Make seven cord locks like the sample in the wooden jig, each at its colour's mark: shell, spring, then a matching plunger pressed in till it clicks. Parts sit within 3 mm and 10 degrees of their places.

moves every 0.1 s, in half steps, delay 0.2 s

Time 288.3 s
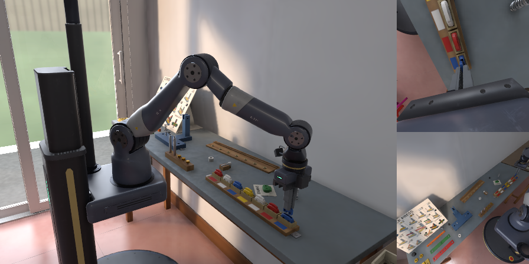C518 R571623447500600500584500555005e503527478

R499500502
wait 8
R500506500
R500514500
R500518500
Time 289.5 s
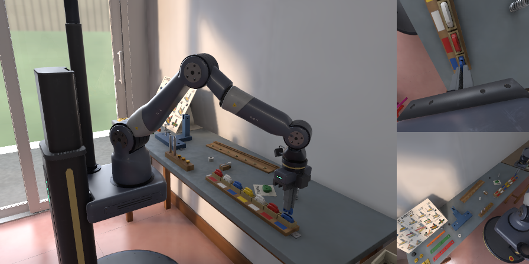C518 R571623447501600500584500555005e503527479

R497516501
R497514501
R498512499
R500512500
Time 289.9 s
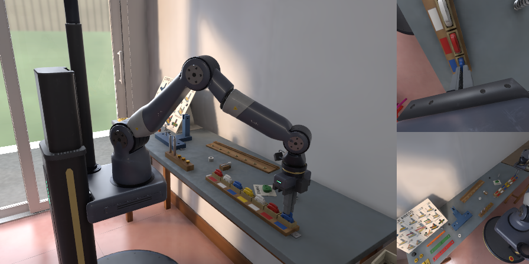C518 R571627447500600500584500555005e504528478

R499510502
R499508502
R499510502
hold
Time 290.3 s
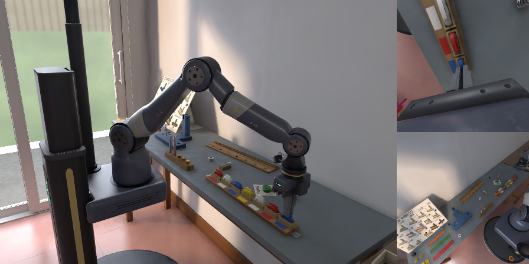C518 R572628447501600500584500555005e505529478

hold
R499504502
R499498502
R499494502
R499490502
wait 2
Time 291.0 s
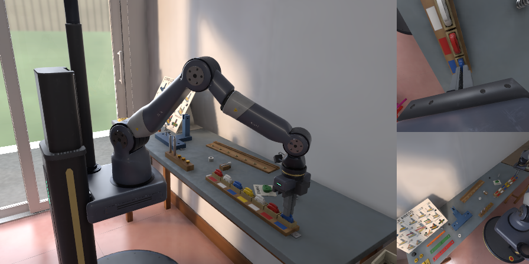C518 R572628447500600500584500555005e504529478

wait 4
R498502499
R497506501500502500513
hold
hold
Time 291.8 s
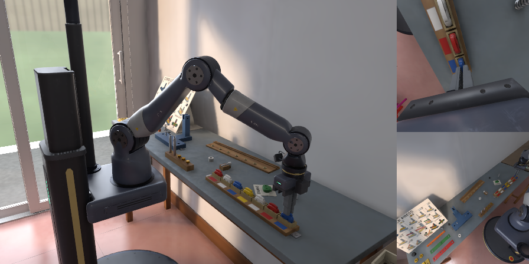C518 R572627447500600500584500555005e504529478

R500500500
R500498500
R500484500
R496466498
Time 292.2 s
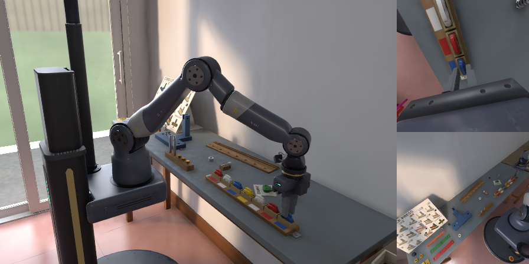C518 R572628447500600500584500554018e505529478

R480442490
R465424481500500500532
R455420473
R454432471
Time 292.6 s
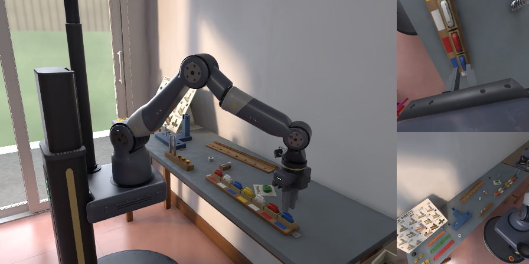C518 R570621446500600500584500554018e502526478

R461454474
R469474481
R483488489
hold
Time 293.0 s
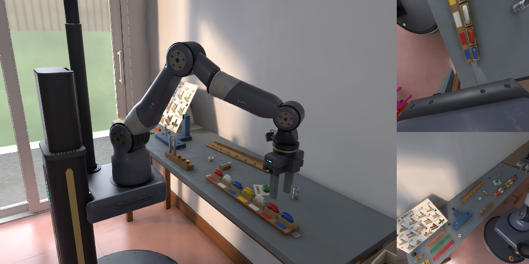C518 R561607440501600500584499554049e492518478

hold
R499500502
hold
hold
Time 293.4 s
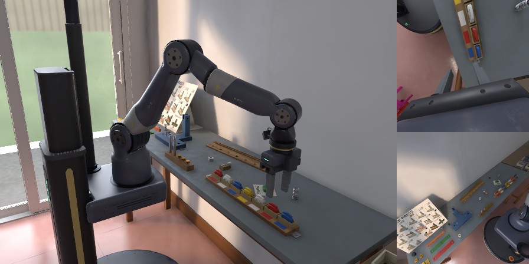C518 R559606439500600500584500554050e491517478

hold
hold
hold
hold
